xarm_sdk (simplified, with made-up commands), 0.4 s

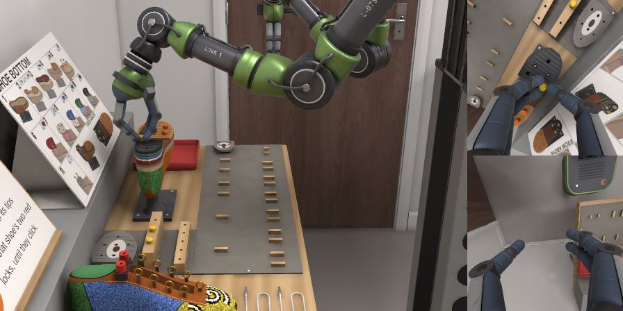R 306 -491 243, 0 0 -100, 3 100 0, 65, tips 0 -41 145, 12 41 147, -12 40 147. L 632 54 199, -4 -2 -100, 87 49 -4, 4, tips 0 11 144, 12 -10 147, -12 -12 146. Base. Camera 424 1307 710, 0 -91 -41, -100 0 -1
right.set_servo_cartesian([305.9, -491.1, 242.6, 179.8, 0.0, 178.4])
right.set_gripper_position(436)
right.move_thumb(0.0, -41.3, 145.3)
right.move_index(11.5, 40.7, 146.8)
right.move_middle(-11.5, 40.5, 147.0)
left.set_servo_cartesian([631.8, 53.9, 198.9, -177.5, 0.1, 119.5])
left.set_gripper_position(30)
left.move_thumb(0.0, 10.7, 144.4)
left.move_index(11.5, -10.1, 146.8)
left.move_middle(-11.5, -11.6, 145.6)
base.move(0.0, 0.0, 0.0)

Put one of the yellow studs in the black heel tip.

right.set_servo_cartesian([305.8, -490.9, 242.7, 179.7, 0.0, 178.4])
right.move_thumb(0.0, -41.4, 145.3)
right.move_index(11.5, 40.0, 146.5)
right.move_middle(-11.5, 40.8, 147.0)
left.set_servo_cartesian([632.1, 53.9, 196.5, -177.6, 0.2, 119.6])
left.set_gripper_position(32)
left.move_thumb(0.0, 11.7, 144.4)
left.move_index(11.5, -11.0, 146.7)
left.move_middle(-11.5, -12.6, 145.6)
